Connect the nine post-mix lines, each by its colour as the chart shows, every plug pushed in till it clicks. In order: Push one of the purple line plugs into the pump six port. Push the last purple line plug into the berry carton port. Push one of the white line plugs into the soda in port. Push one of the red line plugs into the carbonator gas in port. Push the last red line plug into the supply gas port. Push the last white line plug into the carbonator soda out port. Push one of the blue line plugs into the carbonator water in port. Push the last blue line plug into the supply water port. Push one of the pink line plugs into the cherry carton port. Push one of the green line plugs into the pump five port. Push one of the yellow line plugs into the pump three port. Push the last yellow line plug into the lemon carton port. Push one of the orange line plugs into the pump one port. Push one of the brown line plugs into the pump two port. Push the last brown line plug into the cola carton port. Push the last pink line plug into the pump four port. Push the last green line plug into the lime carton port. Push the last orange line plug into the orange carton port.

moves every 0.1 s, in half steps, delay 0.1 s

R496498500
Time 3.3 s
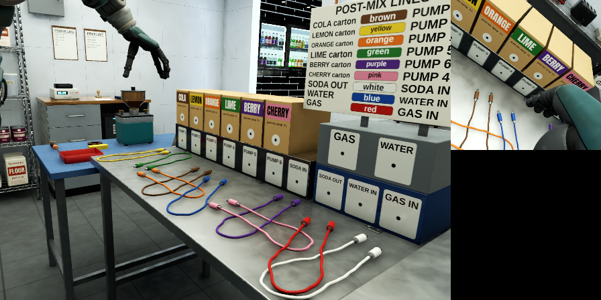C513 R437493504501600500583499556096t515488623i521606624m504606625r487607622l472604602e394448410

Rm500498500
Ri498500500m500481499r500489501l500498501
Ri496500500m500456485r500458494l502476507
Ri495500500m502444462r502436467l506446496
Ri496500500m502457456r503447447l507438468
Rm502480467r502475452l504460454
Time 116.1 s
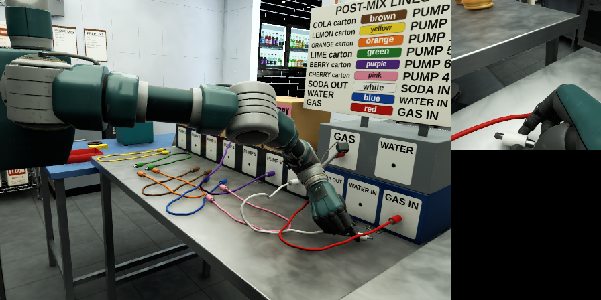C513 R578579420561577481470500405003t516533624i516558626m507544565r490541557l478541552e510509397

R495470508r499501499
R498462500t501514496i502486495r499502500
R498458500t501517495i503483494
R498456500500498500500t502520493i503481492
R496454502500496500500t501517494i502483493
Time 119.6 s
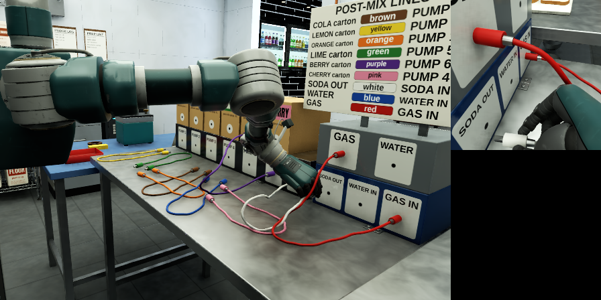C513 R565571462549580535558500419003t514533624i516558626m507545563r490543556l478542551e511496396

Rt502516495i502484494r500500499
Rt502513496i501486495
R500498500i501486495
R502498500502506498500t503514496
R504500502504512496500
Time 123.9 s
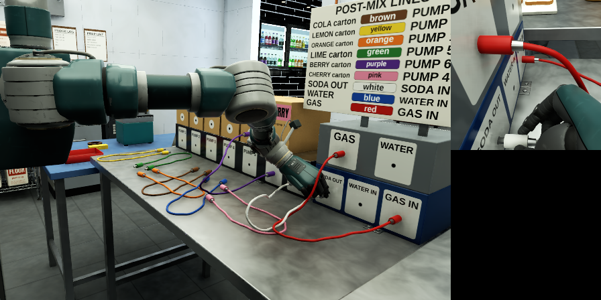C513 R571570464558576530545501411002t512534624i516558626m507545563r490543556l478542551e509500403

R505500514500504500500r500500499
R503500516500506500500m500500499
R503498516500506498500
R505498516500506498500
R505500518502506500500e493524515
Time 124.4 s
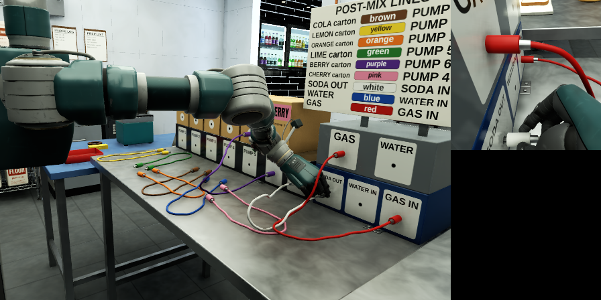C513 R572570466559576526540500408000t510539623i515562627m507545563r490543556l478542551e507502407

Rt511537479i510452470
Rt512534480i511450469
Rt512533482i511449469
hold
hold
R503498512
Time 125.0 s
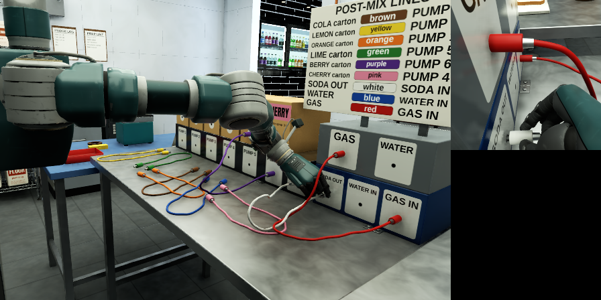C513 R572570467560576525538501407000t509542622i515565627m507545562r490543556l478542551e507505409

R501498514
R503498514
R505500514
R507500514t512530483i512446468
R507500514
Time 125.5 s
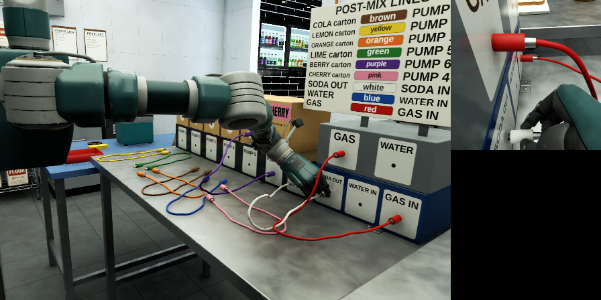C513 R572570468560576525537501407000t509544621i514567627m507545562r490543556l478542551e506505410

R507498514
hold
hold
hold
R498498506t510523489i509456480
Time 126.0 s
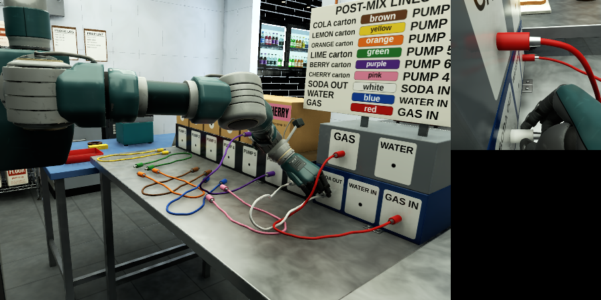C513 R573570468560576525537501407000t509544621i515567627m507545562r490543556l478542551e506505410

R494498502t503508497i502484496
Rt499500500i500501500
R492496503t500500499i500502500
R478482494t500499499i500502499
R461466481500496498500t500498500i500501500
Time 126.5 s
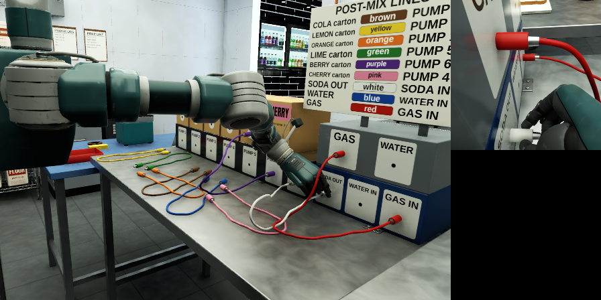C513 R572570469560576526538501408000t509542621i514571627m507545562r490543556l478542551e506504409

R436454476500490500500t501492501i500502499m500500502r500499501l500499501
R421452481500484500500t503488502i500502499m500499506r500499502l500500503
R408458500498478500500t504488503i500498499m500499509r500498506l500499504
R403470521498474500500t505498502i501491499m500499510r500498509l501498507
R405482541498472500500i501492499
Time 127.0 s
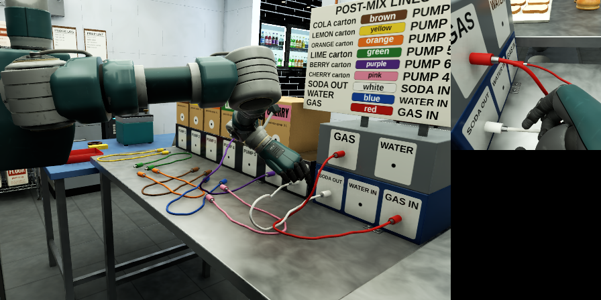C513 R553559466556576533550501414012t512530624i514571626m507543569r490541560l477541555e510494398

R407490552500472502500i501492499
R412494560500472502500t501504500i500494500
R414496562500472500500t500504500i500496500
R414498564498472500500i500496500
R414498566498472500500t501502499i501496499
